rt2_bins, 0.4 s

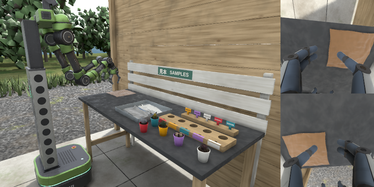R 578 -83 964, 0 1 -100, -100 0 0, 50, tips 0 -35 145, 12 33 146, -12 33 147. L 577 99 963, 0 0 -100, 100 0 0, 50, tips 0 34 146, 12 -33 146, -12 -33 146. Base. Camera -306 -1740 1320, 57 78 -25, 81 -59 -1

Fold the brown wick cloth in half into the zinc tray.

0 164 134 128 128 128 128 134 128 128 128 128 128 128 128 128 128 164 133 127 128 128 128 134 128 128 128 128 128 128 128 128 128 128 128 128
